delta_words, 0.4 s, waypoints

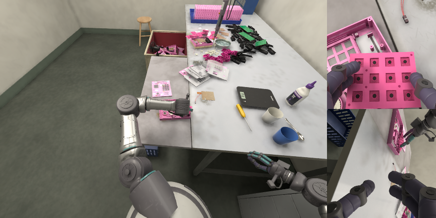R 334 495 149, -59 41 70, -26 -91 31, 12, tips 0 -12 96, 8 12 97, -8 12 97. L 119 551 434, 24 77 59, 89 8 -45, 49, tips 0 32 97, 8 -25 97, -8 -31 97. Camera 610, 0 79 61, 100 0 0

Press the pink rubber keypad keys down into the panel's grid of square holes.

R open 1t500500500i500501500m500499500 L left 29 down 2 away 33 ccw 21 close 15t500497500i500500500m500505500
